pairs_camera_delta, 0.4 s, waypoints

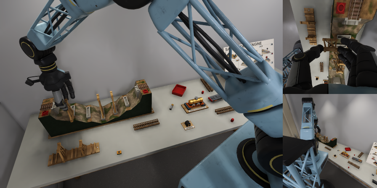R -360 37 743, 3 77 64, -28 -61 74, 44, tips 0 -33 177, 30 42 178, 0 35 178, -30 41 178. Camera 731, -4 -76 -65

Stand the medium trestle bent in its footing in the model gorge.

position x=+40 y=-36 z=+80 rotation rx=+0.1 ry=-0.3 rz=-0.6 grip=-15 thumb thumb_x=+0 thumb_y=+4 thumb_z=-1 index index_x=+0 index_y=+1 index_z=+0 middle middle_x=+0 middle_y=-5 middle_z=-1 ring ring_x=+0 ring_y=+1 ring_z=+0
